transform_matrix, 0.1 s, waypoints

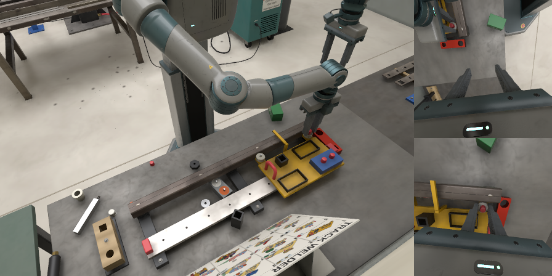R 530 199 87, -1 -1 -100, 11 99 -1, 28. L 424 362 258, 0 0 -100, -100 3 0, 69. Base. Camera 926 -448 835, -58 30 -76, 51 86 -5
right matrix: -0.993 0.114 -0.011 0.530 0.114 0.993 -0.006 0.199 0.010 -0.007 -1.000 0.087; gripper: 0.028
left matrix: -0.034 -0.999 0.001 0.424 -0.999 0.034 0.003 0.362 -0.003 0.000 -1.000 0.258; gripper: 0.069
base: 0.000 0.000 0.000

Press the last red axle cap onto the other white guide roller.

right matrix: -0.993 0.114 -0.001 0.520 0.114 0.993 -0.001 0.182 0.000 -0.001 -1.000 0.137
left matrix: -0.035 -0.999 0.001 0.424 -0.999 0.035 0.004 0.361 -0.004 -0.001 -1.000 0.258
